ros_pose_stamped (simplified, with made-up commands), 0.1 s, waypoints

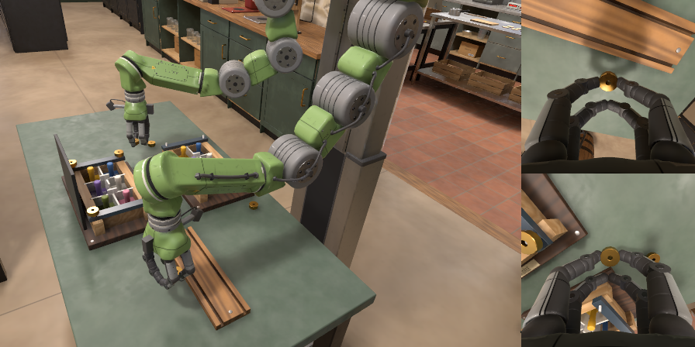R 436 -388 74, 0 0 -100, -51 -86 0, 20, tips 19 -15 147, 18 21 147, -18 7 143, -18 -7 143. L 579 195 76, 0 0 -100, -26 97 0, 18, tips 19 17 146, 18 -17 145, -18 -5 142, -18 5 141. Base. Camera 761 706 697, -51 -66 -55, -82 56 9
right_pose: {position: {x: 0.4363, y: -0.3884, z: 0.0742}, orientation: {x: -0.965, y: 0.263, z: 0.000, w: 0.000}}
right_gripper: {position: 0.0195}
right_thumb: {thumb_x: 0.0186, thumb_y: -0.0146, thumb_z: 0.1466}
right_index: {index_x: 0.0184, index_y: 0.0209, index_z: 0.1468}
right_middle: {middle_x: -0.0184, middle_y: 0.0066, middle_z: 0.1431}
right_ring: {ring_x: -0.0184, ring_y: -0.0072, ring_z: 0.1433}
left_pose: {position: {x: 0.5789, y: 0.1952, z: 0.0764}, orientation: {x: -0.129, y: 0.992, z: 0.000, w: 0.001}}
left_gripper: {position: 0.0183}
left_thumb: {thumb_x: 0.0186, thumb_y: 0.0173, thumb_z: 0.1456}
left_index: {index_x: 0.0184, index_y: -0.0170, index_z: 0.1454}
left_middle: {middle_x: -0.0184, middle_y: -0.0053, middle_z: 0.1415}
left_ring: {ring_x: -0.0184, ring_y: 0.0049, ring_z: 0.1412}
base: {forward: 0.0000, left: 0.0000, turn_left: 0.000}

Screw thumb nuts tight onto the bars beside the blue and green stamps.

right_pose: {position: {x: 0.4354, y: -0.3888, z: 0.0738}, orientation: {x: -0.963, y: 0.268, z: 0.002, w: 0.003}}
right_gripper: {position: 0.0045}
right_thumb: {thumb_x: 0.0194, thumb_y: -0.0066, thumb_z: 0.1436}
right_index: {index_x: 0.0144, index_y: 0.0079, index_z: 0.1428}
right_middle: {middle_x: -0.0184, middle_y: 0.0047, middle_z: 0.1424}
right_ring: {ring_x: -0.0184, ring_y: -0.0057, ring_z: 0.1428}
left_pose: {position: {x: 0.5786, y: 0.1951, z: 0.0765}, orientation: {x: -0.125, y: 0.992, z: 0.000, w: 0.002}}
left_gripper: {position: 0.0037}
left_thumb: {thumb_x: 0.0186, thumb_y: -0.0048, thumb_z: 0.1356}
left_index: {index_x: 0.0184, index_y: 0.0150, index_z: 0.1293}
left_middle: {middle_x: -0.0184, middle_y: 0.0128, middle_z: 0.1314}
left_ring: {ring_x: -0.0184, ring_y: -0.0131, ring_z: 0.1312}
base: {forward: 0.0000, left: -0.0002, turn_left: 0.000}
